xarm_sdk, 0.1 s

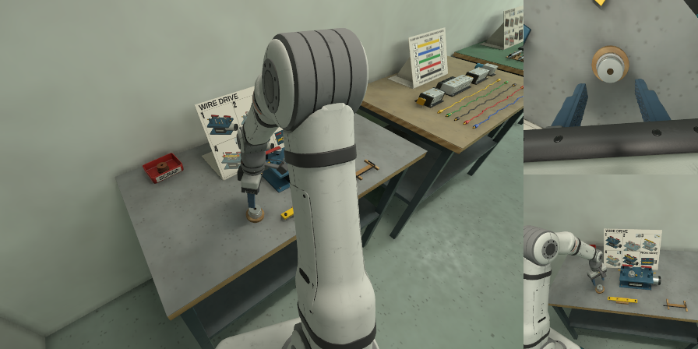R 525 25 98, 1 0 -100, -91 42 0, 56. Base. Camera 4 130 696, 70 -18 -69, -24 -97 0
arm.set_servo_cartesian([524.8, 24.5, 98.4, -179.8, 0.3, -114.9])
arm.set_gripper_position(435)
base.move(0.0, 0.0, 0.0)

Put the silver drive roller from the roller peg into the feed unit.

arm.set_servo_cartesian([525.3, 23.6, 88.9, -179.6, 0.2, -114.9])
